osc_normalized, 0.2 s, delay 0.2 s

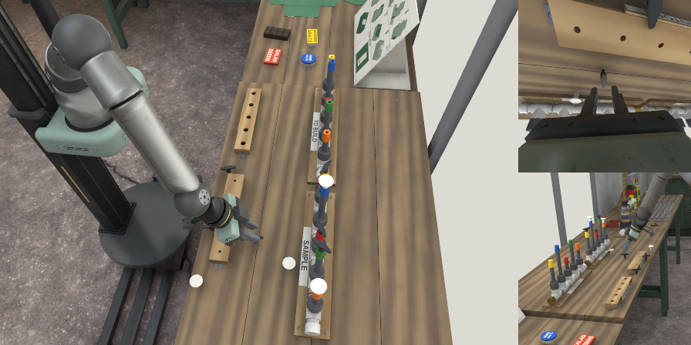R 570 -303 60, 51 15 -85, -28 96 0, 25. Camera 700 -746 959, -13 57 -81, 99 15 -5

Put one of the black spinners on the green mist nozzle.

[0.006, 0.000, -0.057, 0.000, 0.000, 0.000, 0.55]
